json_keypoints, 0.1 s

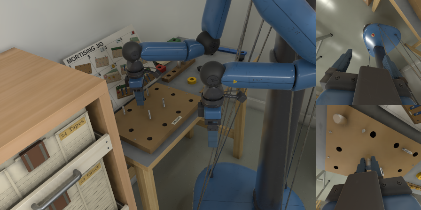R 432 -11 894, 0 -1 -100, 7 -100 1, 19. L 139 216 925, 0 0 -100, 0 -100 0, 94. Base. Camera 137 976 1596, 18 -79 -58, -98 -15 -11
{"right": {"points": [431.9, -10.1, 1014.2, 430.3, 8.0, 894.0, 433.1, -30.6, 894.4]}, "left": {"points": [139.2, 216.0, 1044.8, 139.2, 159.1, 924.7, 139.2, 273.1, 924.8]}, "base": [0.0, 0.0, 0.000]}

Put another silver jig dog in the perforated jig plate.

{"right": {"points": [449.2, 50.7, 1006.9, 448.7, 65.3, 886.9, 449.8, 35.7, 887.0]}, "left": {"points": [139.4, 216.3, 1044.9, 139.4, 159.3, 924.8, 139.4, 273.3, 924.9]}, "base": [0.1, -0.2, 0.000]}
